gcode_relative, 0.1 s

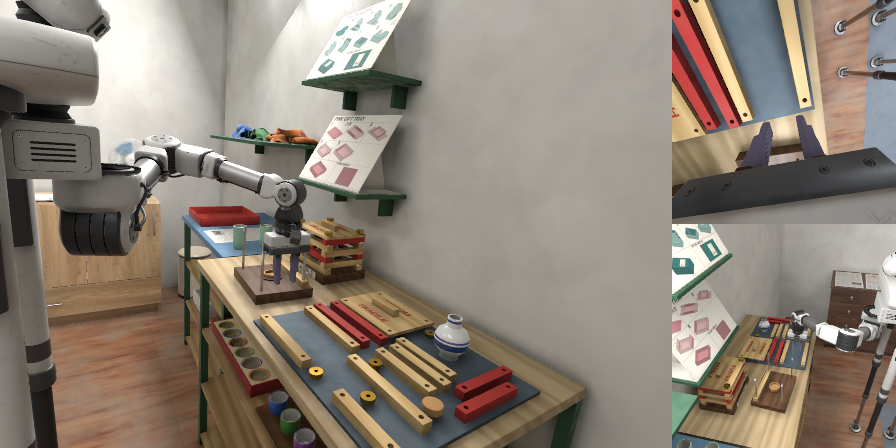R 641 52 132, 0 0 -100, -100 3 0, 34. Base. Camera 216 -773 490, 56 80 -21, 83 -55 9

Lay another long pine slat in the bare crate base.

G91 G1 X-10.3 Y-18.2 Z-7.8 A0.0 B0.3 C0.2 S34.0
